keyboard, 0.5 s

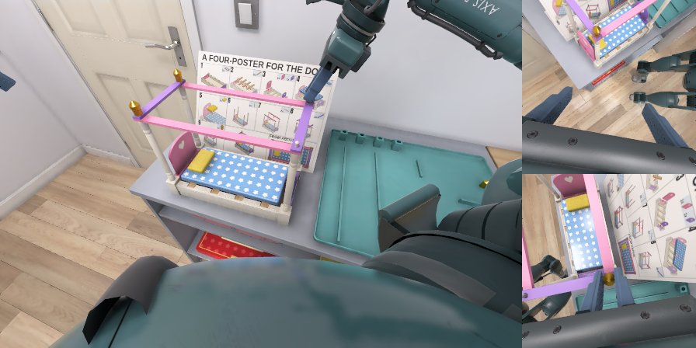R 105 213 407, -36 92 13, 30 -2 95, 17. L -366 142 251, 41 90 18, 39 0 -92, 110. Base. Head -27 49. Camera 496, 0 76 65, 100 0 0

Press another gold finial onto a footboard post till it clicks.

R> a1 r13 x17
